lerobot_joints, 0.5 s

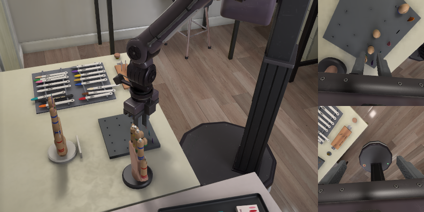R joints 156 -5 -135 97 -28 59 -161, 442 36 1144, 0 0 -100, 0 -100 0, 110. L joints 9 116 -59 114 -36 7 -96, 244 526 849, 0 0 -100, -31 -95 0, 24. Torso joints 739. Base. Camera -82 1253 1626, 26 -71 -66, -93 -37 3
{"right_j1.pos": 155.5, "right_j2.pos": -4.6, "right_j3.pos": -135.3, "right_j4.pos": 97.1, "right_j5.pos": -27.7, "right_j6.pos": 59.0, "right_j7.pos": -161.1, "right_grip.pos": 100, "left_j1.pos": 9.2, "left_j2.pos": 116.4, "left_j3.pos": -58.8, "left_j4.pos": 114.2, "left_j5.pos": -36.5, "left_j6.pos": 7.1, "left_j7.pos": -96.5, "left_grip.pos": 22, "t1.pos": 738.9, "forward.pos": 0.0, "left.pos": 0.0, "turn_left.pos": 0.0}

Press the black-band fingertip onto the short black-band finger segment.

{"right_j1.pos": 155.5, "right_j2.pos": -4.7, "right_j3.pos": -135.3, "right_j4.pos": 97.0, "right_j5.pos": -27.7, "right_j6.pos": 59.0, "right_j7.pos": -161.1, "right_grip.pos": 100, "left_j1.pos": 5.7, "left_j2.pos": 114.4, "left_j3.pos": -57.2, "left_j4.pos": 112.6, "left_j5.pos": -35.0, "left_j6.pos": 6.3, "left_j7.pos": -110.6, "left_grip.pos": 22, "t1.pos": 738.9, "forward.pos": 0.1, "left.pos": 0.1, "turn_left.pos": 0.0}
